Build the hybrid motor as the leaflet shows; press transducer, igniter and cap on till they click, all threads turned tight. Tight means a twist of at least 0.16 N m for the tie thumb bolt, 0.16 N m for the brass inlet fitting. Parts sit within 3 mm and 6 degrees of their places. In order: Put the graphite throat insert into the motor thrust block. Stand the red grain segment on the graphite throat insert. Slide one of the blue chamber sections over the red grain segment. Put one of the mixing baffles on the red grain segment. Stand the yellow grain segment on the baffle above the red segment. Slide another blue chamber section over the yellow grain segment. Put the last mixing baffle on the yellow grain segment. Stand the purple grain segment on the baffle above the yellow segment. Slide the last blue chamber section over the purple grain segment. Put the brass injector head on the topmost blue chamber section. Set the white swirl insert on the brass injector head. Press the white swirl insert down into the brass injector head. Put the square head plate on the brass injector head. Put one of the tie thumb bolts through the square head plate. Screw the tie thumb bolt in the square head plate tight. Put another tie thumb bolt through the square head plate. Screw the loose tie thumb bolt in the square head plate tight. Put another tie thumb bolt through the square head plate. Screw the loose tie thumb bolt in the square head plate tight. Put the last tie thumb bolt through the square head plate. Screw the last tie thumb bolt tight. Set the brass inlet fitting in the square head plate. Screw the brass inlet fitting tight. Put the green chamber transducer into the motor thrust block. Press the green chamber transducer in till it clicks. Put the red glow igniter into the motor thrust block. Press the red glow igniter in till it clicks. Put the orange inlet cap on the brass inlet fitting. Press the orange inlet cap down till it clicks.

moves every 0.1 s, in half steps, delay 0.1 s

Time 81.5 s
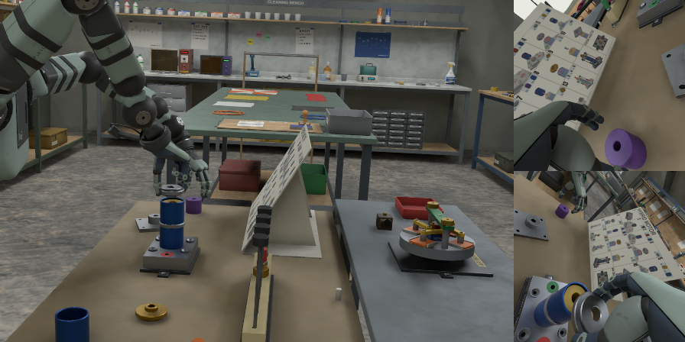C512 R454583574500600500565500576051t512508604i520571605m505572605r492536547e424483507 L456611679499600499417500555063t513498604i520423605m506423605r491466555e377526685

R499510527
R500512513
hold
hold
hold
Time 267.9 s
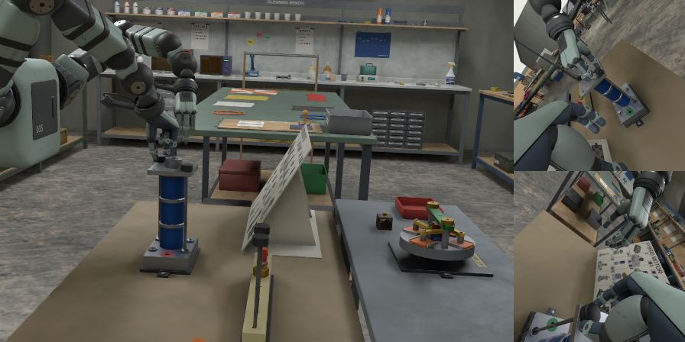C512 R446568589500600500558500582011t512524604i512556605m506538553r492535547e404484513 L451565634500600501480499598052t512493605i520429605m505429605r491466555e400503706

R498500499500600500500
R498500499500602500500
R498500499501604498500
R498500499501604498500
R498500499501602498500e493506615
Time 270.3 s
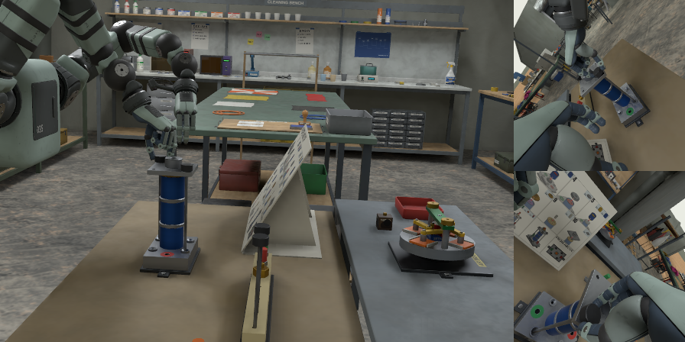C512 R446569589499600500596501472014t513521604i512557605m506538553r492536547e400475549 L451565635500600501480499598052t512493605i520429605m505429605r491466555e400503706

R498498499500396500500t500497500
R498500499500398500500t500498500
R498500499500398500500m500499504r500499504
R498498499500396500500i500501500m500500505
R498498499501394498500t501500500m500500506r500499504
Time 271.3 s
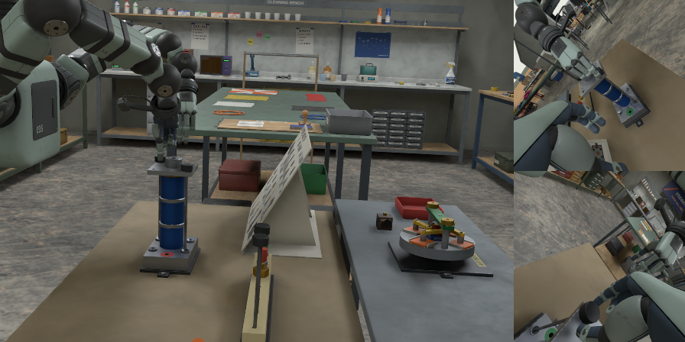C512 R446569588500600500484500599019t513518605i512561605m506537561r492534554e412493513 L451565634500600501480499598052t512493605i520429605m505429605r491466555e400504706

R496500499500394500500
R496500499500392500500
R496498499500392500500
R497498498500394500500
R497498498499394502500
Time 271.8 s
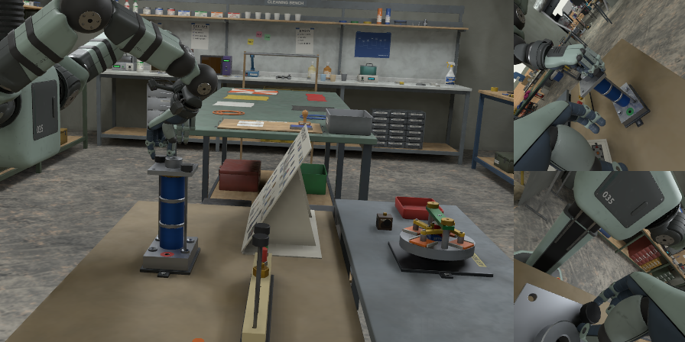C512 R446569589500600501413500550018t513519605i512561605m506537562r492534555e419490539 L451565634500600501480499598052t512493605i520429605m505429605r491466555e400504706

R496498499498394499500
R494500498498418499500
R495500496500460500500
hold
hold
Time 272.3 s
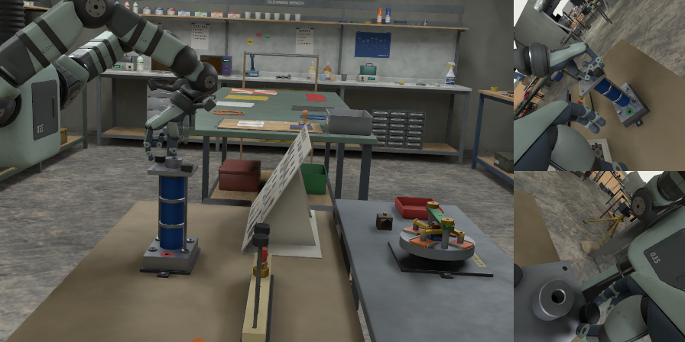C512 R446568589500600500405500468018t513519605i512561605m506537562r492534555e413489564 L451565635500600501480499598052t512493605i520429605m505429605r491466555e400503706

hold
hold
hold
R496498499
R496498499
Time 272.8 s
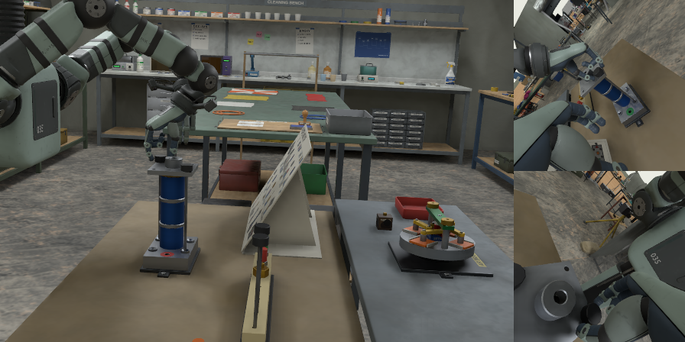C512 R446569589500600501405500467018t513519605i512561605m506537562r492534555e413489564 L451565634500600501480499598052t512493605i520429605m505429605r491466555e400503706

hold
R497498498
hold
hold
R497500498500504500500t499504500i500497500
R497500498500506500500t499506500i500495500
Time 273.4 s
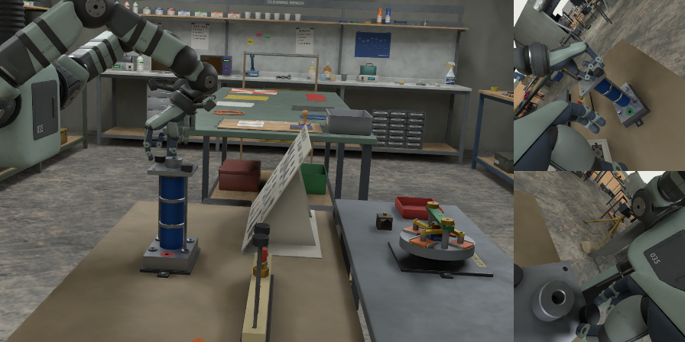C512 R446568589500600501405500467018t513519605i512561605m506537562r492534555e413488564 L451565634500600501480499598052t512493605i520429605m505429605r491466555e400503706

R497500498500508500500t500506500
R497498498500508500500t500501500i500495500
R497498498500506500500t501506498i501495499
R497500498500512500500t502514496i502488497m500500498r500500498
R498500499500546500500t502521493i503482494m500500497
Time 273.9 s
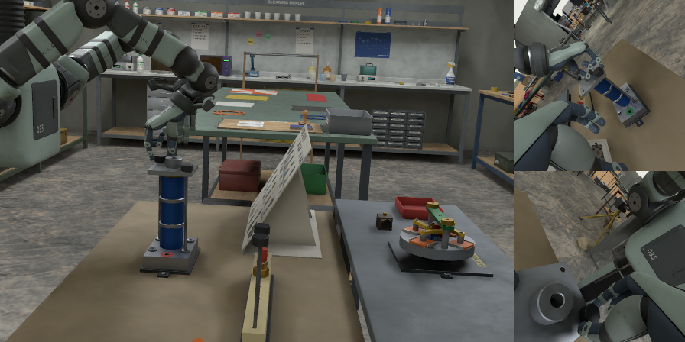C512 R446568589500600500404500473013t512521605i512557606m506537562r492534555e414489562 L451565634500600501480499598052t512493605i520429605m505429605r491466555e400503706

R498498499500582500500i503482494r500500497
R498498496501598498500t502521493i503481493m500500497
R497498498501600498500r500500498
R497498498500602500500m500500497r500500498e499506395
R497498498500602500500t505520493r500500498
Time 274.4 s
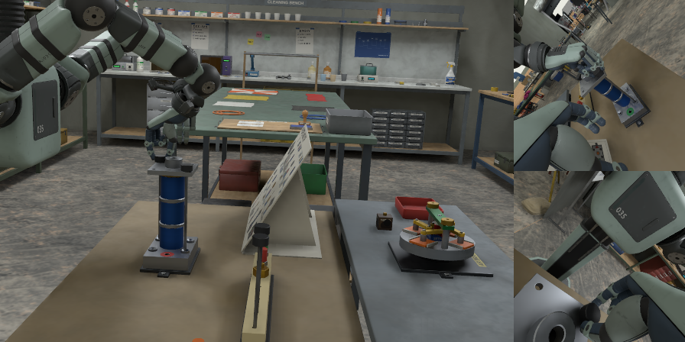C512 R446569589500600500405500531010t511524604i514556605m506537558r492534552e418490540 L451565634500600501480499598052t512493605i520429605m505429605r491466555e400503706

R497498498501602498500
R497498498501602498500t505521493m500500498r500500498
R497498498500600500500
R497498498500600500500
R497498498500602500500t505520493m500501498r500501498
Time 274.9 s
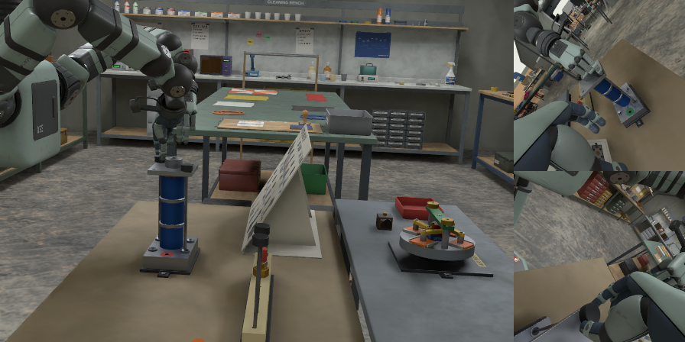C512 R446569589500600500477500597010t511524604i514556605m506537555r492534549e411489517 L451565634500600501480499598052t512493605i520429605m505429605r491466555e400504706

R496498499501602498500
R496500499498602499500e473468514
R496500499498602499500e483466540
R496498499498602499500r500501500
R497498500498602499500
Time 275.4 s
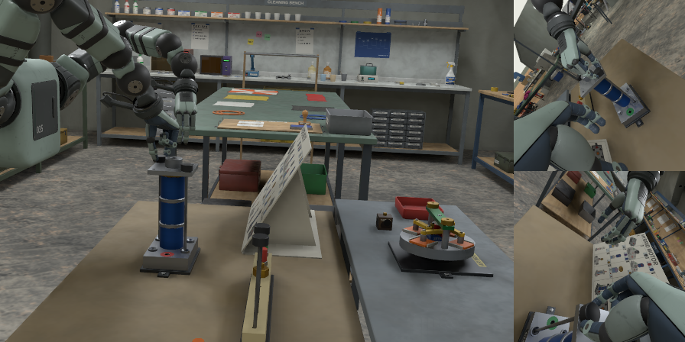C512 R446569588499600500565500576011t512524604i514556605m506538553r492535547e404483516 L451565634500600501480499598052t512493605i520429605m505429605r491466555e400504706

R497500500498602499500
R497500500498602499500
R497500500500602500500
R497500500500604500500e491506618
R498500499498602499500e519528595
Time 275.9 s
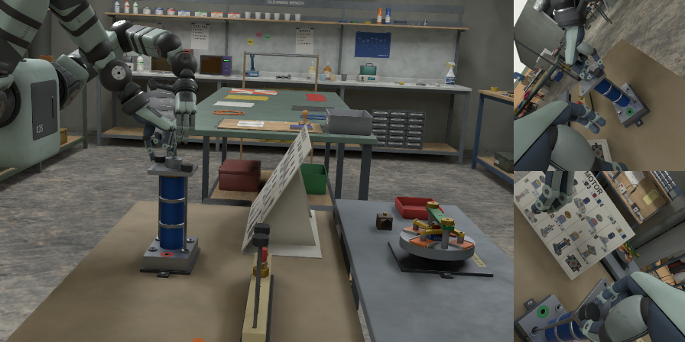C512 R445569588499600501600501495011t513524604i514556605m506538553r492535547e397472548 L451565634500600501480499598052t512493605i520429605m505429605r491466555e400503706

R497500500498596499500e533536575
R497500500500562500500t505520493r499501499
R497500500500526500500
hold
hold
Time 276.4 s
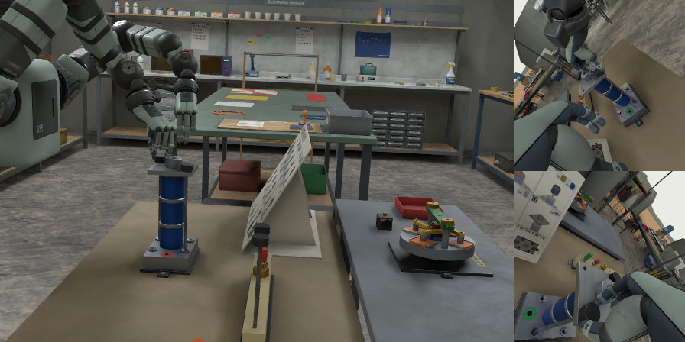C512 R446569589500600501576500435011t513524604i514556605m506538553r491536547e401478563 L451565634499600501480499598052t512493605i520429605m505429605r491466555e400503706

R498500499499496502500t503515496i501485496
R497500500499486502500t501505499i500495499
R498498499500452500500t499500500i500501500
R497500498502416501500t499499500
R498500496502396501500i501500500
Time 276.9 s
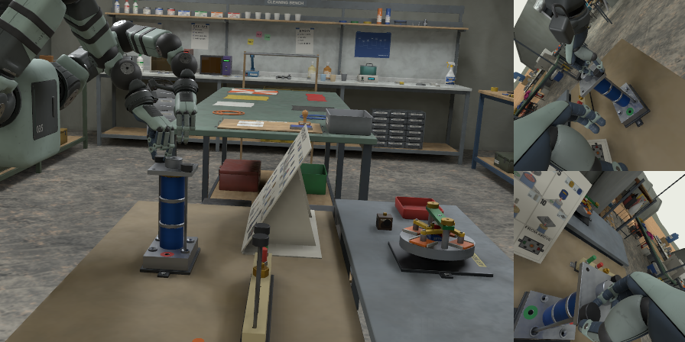C512 R446569589500600500585500448012t514523604i513557606m506538553r491536546e400476560 L451565635500600501480499598052t512493605i520429605m505429605r491466555e400503706

R498500496500394500500t500499500i501500500e518504374
R497498498500396500500t500497500i501502500
R498498499500398500500
R498498499500398500500i500502500
R497500498500398500500t499498500i499501500m500499503r500499503
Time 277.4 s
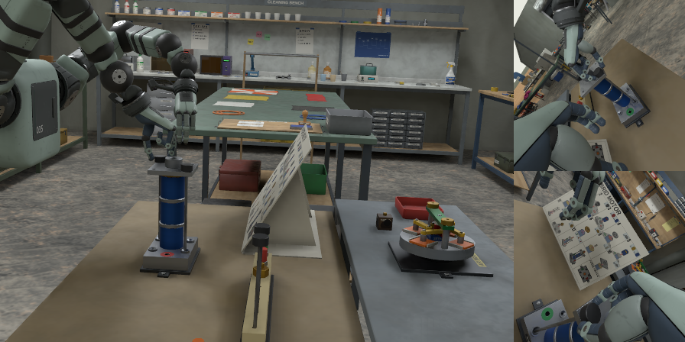C512 R445569589499600500592500538016t513520605i514560606m506538553r491536546e404479527 L451565634500600501480499598052t512493605i520429605m505429605r491466555e400504706

R497498498500396500500i499500500m500500505r500499504
R498498499500394500500m500500506r501499504
R500500500501392498500t500499500i499500500m500500505r501499505e530542478
R500500500501392498500m500499504
R498500499500392500500m500499503r500499504
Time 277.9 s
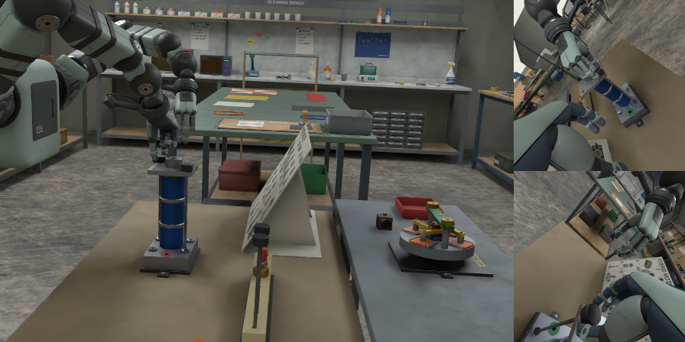C512 R445569588499600500532500595018t513519605i513561606m506537558r491535550e409492509 L451565634500600501480499598052t512493605i520429605m505429605r491466555e400504706

R497498500500392500500
R497498500500392500500
R496498499500392500500
R496500499500394500500m499500501
R496498499500394500500
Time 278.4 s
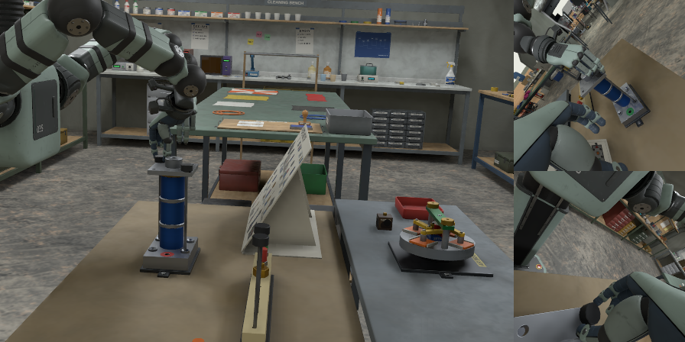C512 R446569588500600501431500573018t513518605i513561606m506536562r492534555e418492526 L451565634500600501480499598052t512493605i520429605m505429605r491466555e400503706

R496498499500394500500m500500501
R494498498500394500500
R494500498500394500500
R497500498498420499500
R497498498498462499500
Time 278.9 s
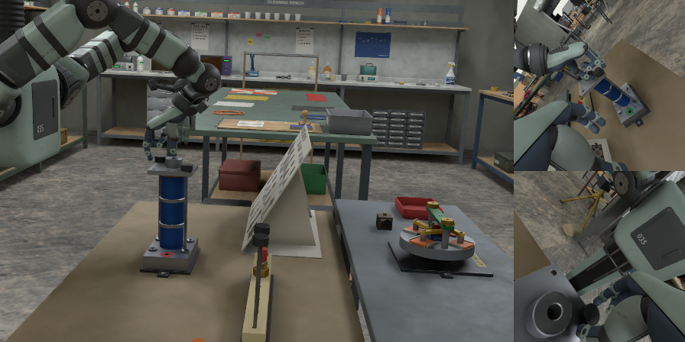C512 R445569589500600501401500484018t513518605i513561606m505536563r492534555e415489558 L451565634500600501480499598052t512493605i520429605m505429605r491466555e400503706

hold
hold
hold
hold
hold
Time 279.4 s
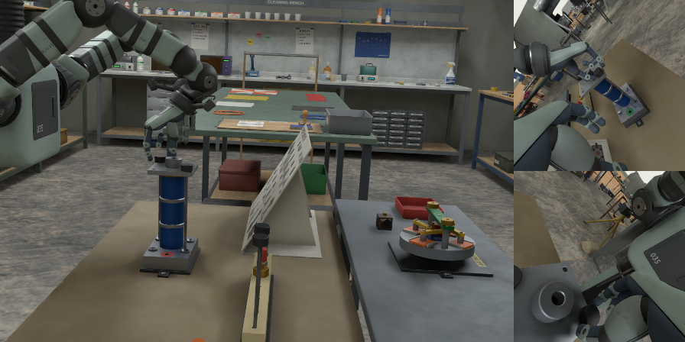C512 R446568588500600500405500467018t513518605i513561606m506536563r492534555e413488564 L451565634500600501480499598052t512493605i520429605m505429605r491466555e400503706

R498500499500504500500t500503500i500496500
R500500500502506501500t500505500i500494500
R498500499502508501500t500505500i500494500
R498500499500508500500t500505500i500496500
R498500499500508500500t501505499i501493498m500500499
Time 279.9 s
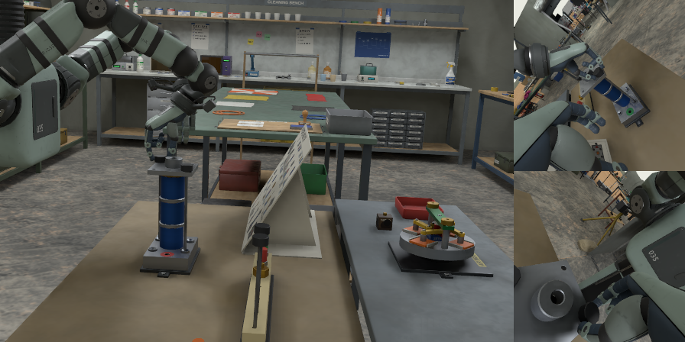C512 R446569589500600501405500470014t513521605i513558606m506536563r492534555e414489562 L451565634500600501480499598052t512493605i520429605m505429605r491466555e400503706

R498498499500514500500t501512497i502487496m500500497r500500498
R497500498501546498500t502517494i503482493
R498500496501580498500m500500497r500500498
R499498494500596500500t502518494i502481494m500500497r500500498
R498498496500600500500r500500498
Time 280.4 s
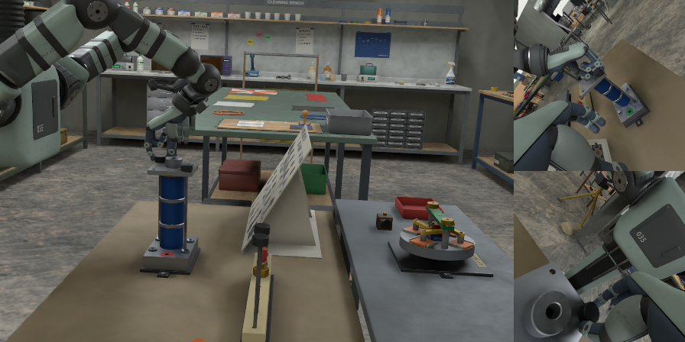C512 R446569589500600501400500505010t512523604i513555605m506536560r492534553e417489551 L451565635500600501480499598052t512493605i520429605m505429605r491466555e400503706

R497498498500602500500t504519494i503480493m500500497r500500498e498506393
R497498498500602500500r500500498
R497498498500602500500m500500497r500500498
R497498498500602500500t505520494r500500498
R497498498501602498500
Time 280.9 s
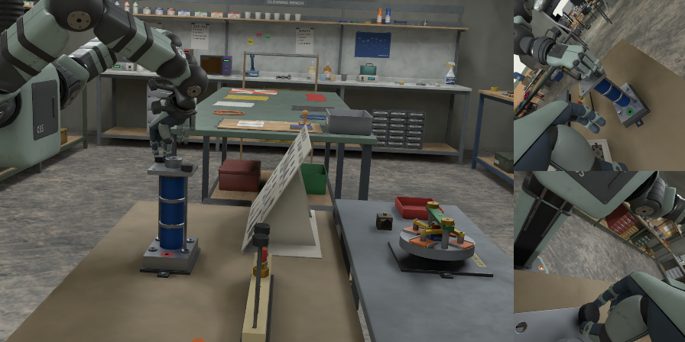C512 R446569589500600500443500582010t511523604i513555605m506536556r492534550e416490524 L451565634499600501480499598052t512493605i520429605m505429605r491466555e400504706

R495498496501602498500i503481493m500501498r500501498
R494498498500602500500
R496500499500602500500
R496500499500602500500e473470514
R493500499498602499500r500501499e482466539
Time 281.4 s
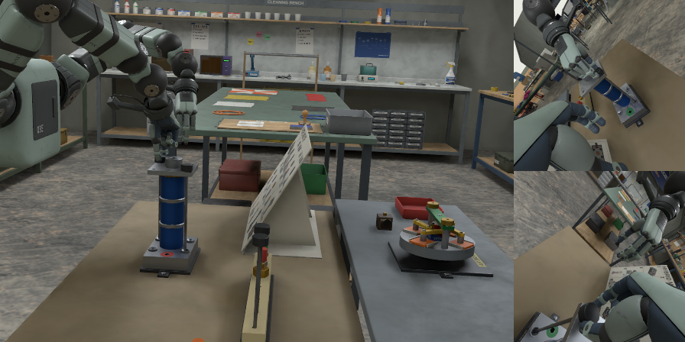C512 R446569589499600501533500594011t512523604i512555605m506537553r492535548e406487512 L451565634499600501480499598052t512493605i520429605m505429605r491466555e400504706

R494500501498602499500
R494500501498602499500
R493500502498602499500
R495500503498602499500
R496500502500602500500e481486633
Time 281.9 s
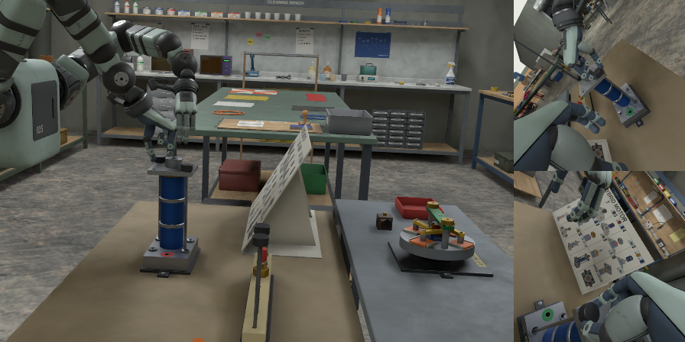C512 R446569588499600501595501530011t512523604i512555605m506537553r492536547e400475533 L451565634500600501480499598052t512493605i520429605m505429605r491466555e400504706

R496500502500602500500
R498500503498602499500e510522603
R498500503498596499500e532538579
R498500503500562500500t506519494i503482494
hold
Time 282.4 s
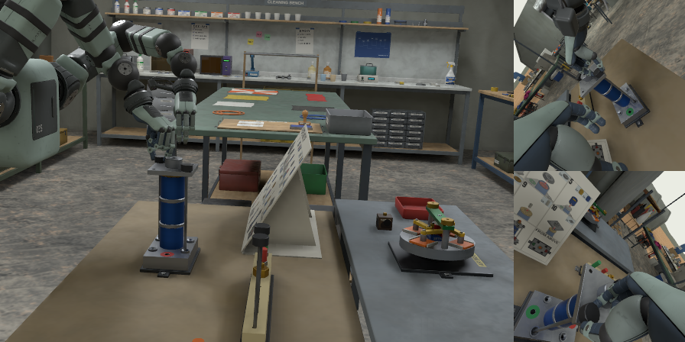C512 R446569588500600501582501443011t511523604i512555605m506537553r492536547e401477561 L451565634500600501480499598052t512493605i520429605m505429605r491466555e400503706

hold
hold
R498500499500500500500
hold
hold
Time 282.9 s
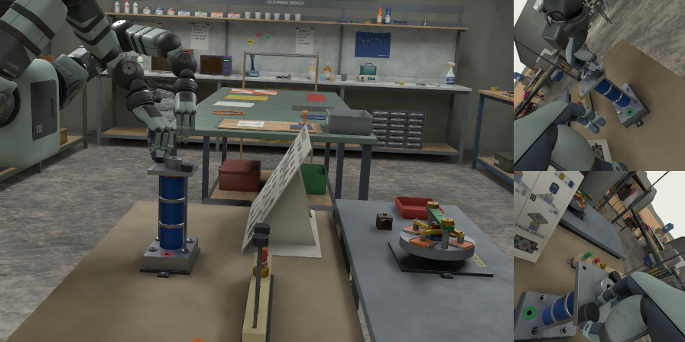C512 R445569588500600501576501435011t512523604i512555605m506537553r492536547e402478563 L451565634500600501480499598052t512493605i520429605m505429605r491466555e400503706

hold
R499500502500496500500t504516495i502485495
R498500503498486499500t502507499i501494499
R498500503497448500500t500499500i500501500
R499500502499410502500
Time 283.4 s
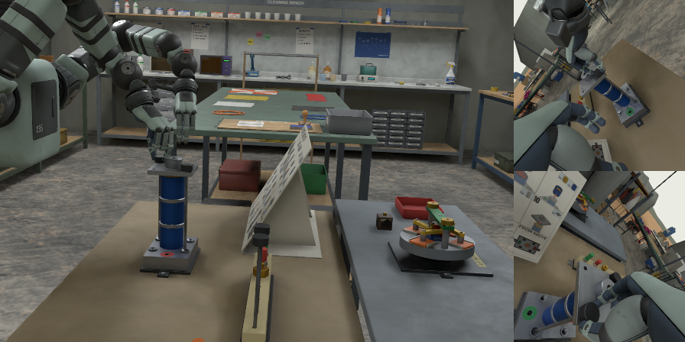C512 R445569588500600501578500437011t512523604i512555605m506537553r492536547e401478562 L451565634500600501480499598052t512493605i520429605m505429605r491466555e400503706

R497500500502392501500t500499500
R497500498502388501500t500499500i500499500e520504368
R497500498500392500500t500497500i500501500
R497500498500394500500t500495500i501503500
R498498499500394500500t500496500
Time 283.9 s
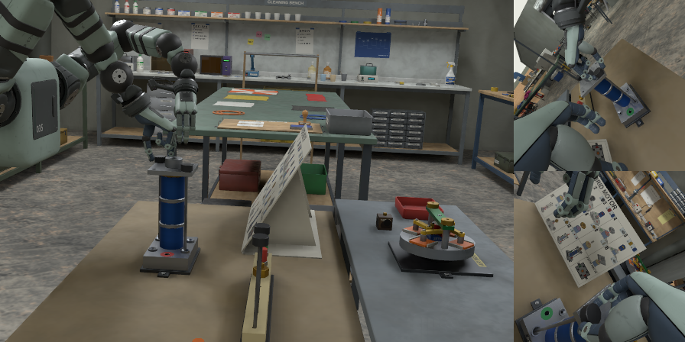C512 R445569589499600500595501532015t512520605i512558606m506537553r492536547e404477534 L451565634500600501480499598052t512493605i520429605m505429605r491466555e400503706

R498498499501394498500t500498500e522570385
R498500499501392498500m500499504r500499503
R498500499500390500500m500500505r500499504
R498498499500388500500m500500505r500499504
R498498499501388498500t500501500m499500505r500499505
